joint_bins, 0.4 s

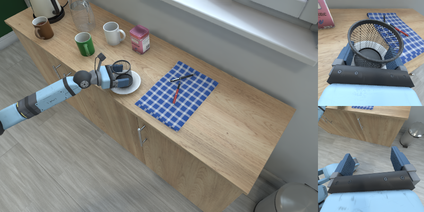R joints 60 34 -53 130 -115 67 16, 465 -27 1033, 32 76 -56, 93 -37 2, 94. L joints -18 36 34 99 -128 25 -12, 489 743 792, 93 27 -26, 28 -96 0, 79. Torso joints 187. Camera 592 30 1557, 4 57 -82, 99 -10 -2

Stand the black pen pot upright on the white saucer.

128 128 128 128 128 128 128 255 128 128 125 124 131 123 125 255 128
